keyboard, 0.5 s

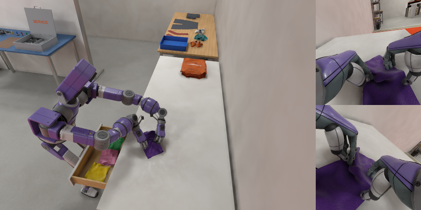R -83 1138 859, 14 99 7, 47 -1 -88, 48, tips 15 15 124, 21 78 125, 4 78 125, -13 79 122. L 0 1122 876, -35 92 -16, -27 6 96, 0, tips 12 -49 120, 20 -45 123, 4 -57 127, -13 -47 122. Base. Camera 1956, 1 66 75, 100 -2 0

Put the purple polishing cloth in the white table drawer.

R> d1 f4 w1 middle 1 1 1
